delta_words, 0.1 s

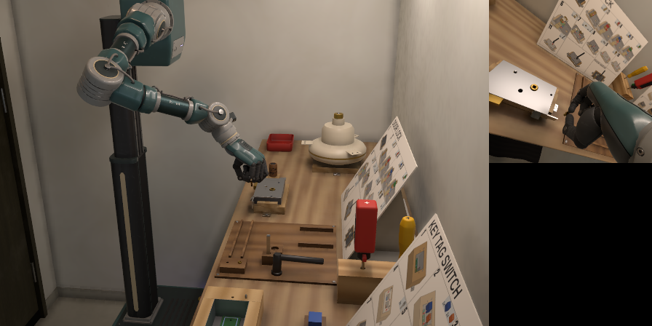R 9 600 1452, 0 100 1, 95 0 -30, 0, tips 18 36 107, 19 54 108, 7 44 66, -10 42 59, -22 41 54. Base. Camera 693, -1 35 94, 100 2 0

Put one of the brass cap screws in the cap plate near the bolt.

R right 13 away 56 ccw 7 open 1t500504498i501496498m500500500l501500501 B500500500
